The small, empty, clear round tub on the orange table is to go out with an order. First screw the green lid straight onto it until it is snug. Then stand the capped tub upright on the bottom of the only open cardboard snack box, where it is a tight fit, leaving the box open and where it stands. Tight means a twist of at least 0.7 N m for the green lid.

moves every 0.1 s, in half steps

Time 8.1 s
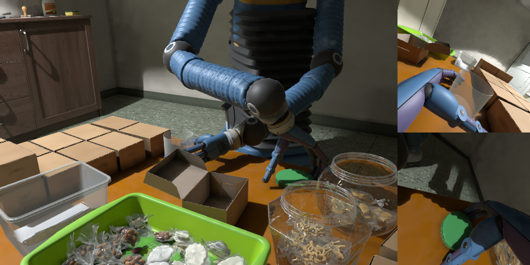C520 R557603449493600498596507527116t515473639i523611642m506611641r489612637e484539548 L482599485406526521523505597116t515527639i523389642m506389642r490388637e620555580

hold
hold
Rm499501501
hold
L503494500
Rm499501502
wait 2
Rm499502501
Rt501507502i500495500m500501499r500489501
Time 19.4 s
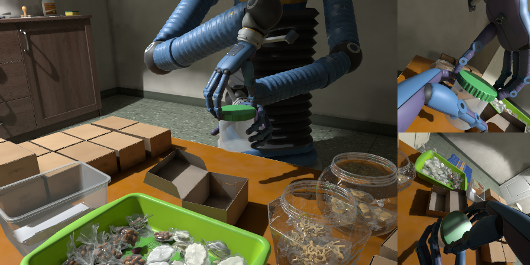C520 R525558455508600503412509453086t518503647i524604642m506603642r489597637e467539557 L521573451448525418419516556086t518514643i524413645m502414642r481415640e632547571

R504498502501530502500e462412459
R501496502503528500500i499498499r500498500e464410462
R501494502502528499500t504524500i498497499r500497501e479426468
R501496502502524499500t505524500i496496499m498488500r501495501e489444473
R500496500502520499500t507523500i495493500m498486500r501491501e495458478
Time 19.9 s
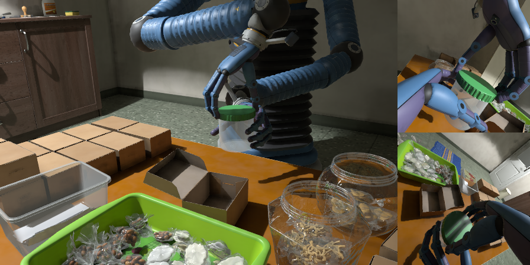C520 R525559454508600502404509472087t516504647i524606641m507605641r489600638e458518549 L521574452447525419420516557086t517514643i524414645m502414643r481415640e633547571

R500496500500516500500i494490501r501488500e502474486
R501494502500512500500i494490502r501486500
R502494503500510500500e508496494
R502498503500510500500e507496492
R501494502500500500500i501498501r500498500e504506499 L501494502500500500500
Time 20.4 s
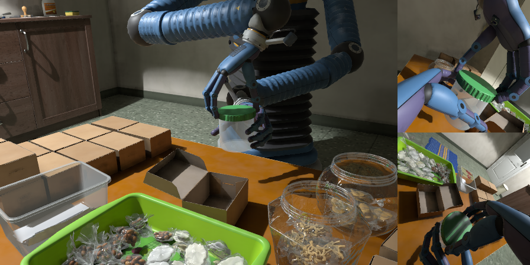C520 R525559454509600501403509477087t516502646i522605642m506604642r489598638e457513547 L521573452446525420420515558086t517514643i524414646m502414643r481414640e634547570

Ri501497501r500497499
Ri502495501r501496499
Rt503523500i500492501r502494499
Ri499490501r502492500
Rt502523500i497489501r502490500
R503496500500512500500e512498493
